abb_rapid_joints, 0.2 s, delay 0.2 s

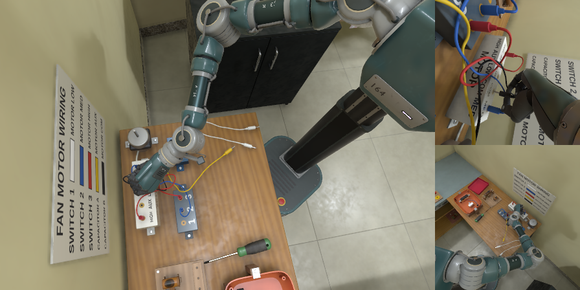R joints 37 50 -66 91 -14 -42 24, 634 -289 92, 54 -61 -58, 77 64 4, 1, tips 17 35 107, 18 56 109, 7 45 63, -10 43 56, -22 42 51. Torso joints 824. Base. Camera 578 -34 865, -25 -22 -94, -77 64 6
MoveAbsJ [37.0,50.3,-66.2,90.6,-14.5,-42.3,24.3], vmax, fine, tool0;
g_MoveTo 0.6;
Set_thumb [16.7,34.8,107.0];
Set_index [18.4,55.9,108.8];
Set_middle [6.8,44.8,62.9];
Set_ring [-10.4,42.6,55.8];
Set_little [-22.0,42.0,50.7];
Set_torso [824.2];
Set_base [0.0,0.0,0.0];

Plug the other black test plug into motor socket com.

MoveAbsJ [36.7,50.3,-66.9,90.8,-17.2,-43.0,26.2], vmax, fine, tool0;
g_MoveTo 0.0;
Set_thumb [18.1,42.3,103.7];
Set_index [20.0,48.0,104.8];
Set_middle [6.8,44.3,63.0];
Set_ring [-10.7,42.6,55.6];
Set_little [-21.3,41.1,51.4];
Set_torso [825.5];
